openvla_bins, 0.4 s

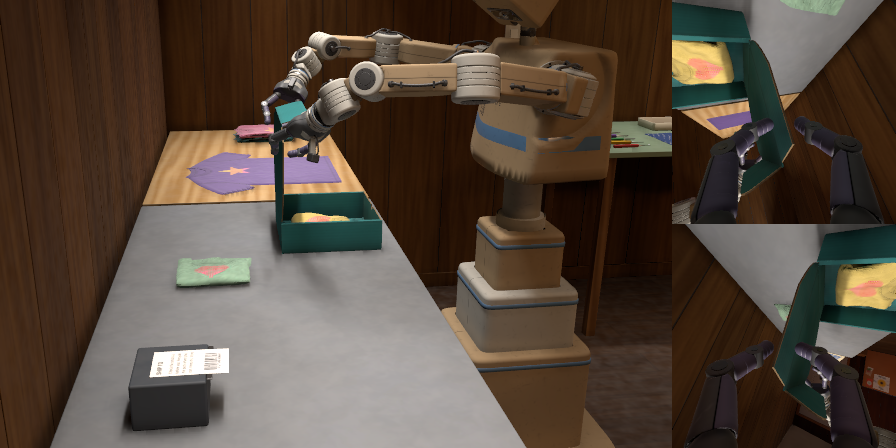R -160 -267 1970, -33 79 -52, 94 33 -10, 24, tips 0 -20 146, 0 21 146. L -115 -160 1650, -52 35 78, -85 -12 -51, 24, tips 0 20 146, 0 -20 147. Base. Camera 628, 0 -95 -32

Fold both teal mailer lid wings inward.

128 128 128 128 128 128 26 128 133 128 128 125 128 128 128 128 128 128 128 21 128 123 128 128 133 128 128 128 128
